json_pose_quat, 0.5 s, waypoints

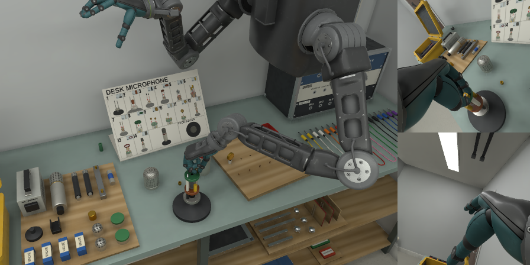R 582 -62 629, 76 31 -57, 61 -7 79, 96, tips 15 -12 123, 21 106 124, 4 106 125, -13 107 122. L 377 113 183, -1 0 -100, -89 45 0, 2, tips 14 -37 124, 24 -55 125, 6 -53 124, -10 -42 57. Base. Camera 734 885 1009, -33 -71 -62, -91 41 2
{"right": {"position": [0.582, -0.062, 0.629], "rotation": [0.200, 0.599, 0.652, 0.418], "gripper": 0.096, "thumb": [0.015, -0.012, 0.123], "index": [0.021, 0.106, 0.124], "middle": [0.004, 0.106, 0.125], "ring": [-0.013, 0.107, 0.122]}, "left": {"position": [0.377, 0.113, 0.183], "rotation": [0.003, 0.524, -0.852, -0.001], "gripper": 0.002, "thumb": [0.014, -0.037, 0.124], "index": [0.024, -0.055, 0.125], "middle": [0.006, -0.053, 0.124], "ring": [-0.010, -0.042, 0.057]}, "base": [0.000, 0.000, 0.000]}

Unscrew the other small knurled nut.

{"right": {"position": [0.583, -0.062, 0.629], "rotation": [0.201, 0.599, 0.652, 0.418]}, "left": {"position": [0.377, 0.112, 0.183], "rotation": [0.002, 0.898, -0.440, 0.002], "gripper": 0.000, "thumb": [0.017, -0.048, 0.120], "index": [0.022, -0.048, 0.123], "middle": [0.006, -0.050, 0.123], "ring": [-0.010, -0.042, 0.056]}}
